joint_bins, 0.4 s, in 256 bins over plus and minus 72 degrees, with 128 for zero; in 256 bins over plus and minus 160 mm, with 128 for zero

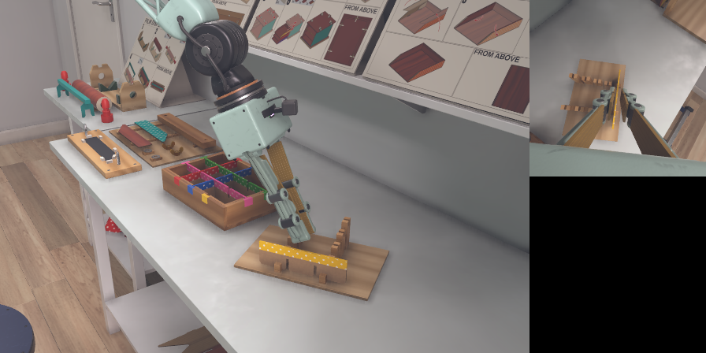R joints 53 46 87 -6 20 10, 632 -826 108, 24 -38 -89, -85 -53 0, 15. Torso joints 12. Camera 122 -1495 584, 50 76 -41, 84 -55 -1

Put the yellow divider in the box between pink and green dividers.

128 130 129 127 125 129 22 128
